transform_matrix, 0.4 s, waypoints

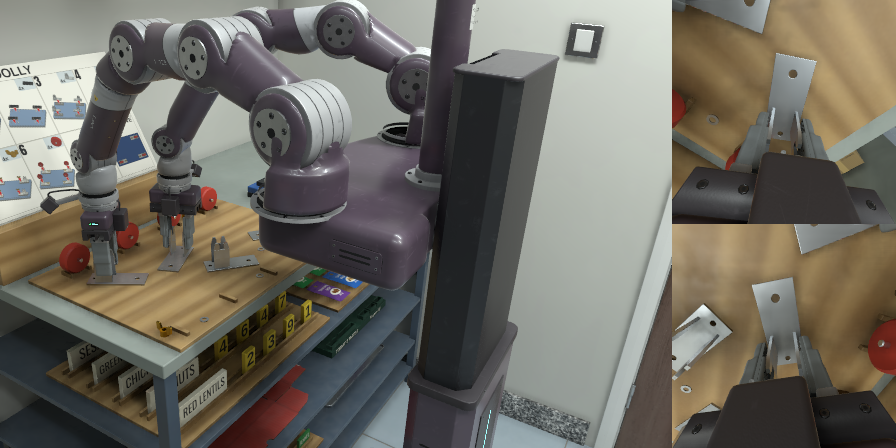R 504 -24 44, 0 0 -100, 90 44 0, 36. L 542 132 45, 0 0 -100, -57 82 0, 36. Base. Camera -351 830 634, 44 -80 -42, -86 -50 5
right matrix: -0.441 0.897 0.004 0.504 0.897 0.441 0.003 -0.024 0.001 0.005 -1.000 0.044; gripper: 0.036
left matrix: -0.821 -0.571 -0.003 0.542 -0.571 0.821 0.002 0.132 0.001 0.004 -1.000 0.045; gripper: 0.036
base: 0.000 0.000 0.000

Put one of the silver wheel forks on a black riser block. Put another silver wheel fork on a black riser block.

right matrix: -0.441 0.897 0.006 0.504 0.897 0.441 0.001 -0.024 -0.002 0.006 -1.000 0.065; gripper: 0.029
left matrix: -0.821 -0.571 0.000 0.542 -0.571 0.821 0.001 0.131 0.000 0.001 -1.000 0.064; gripper: 0.029
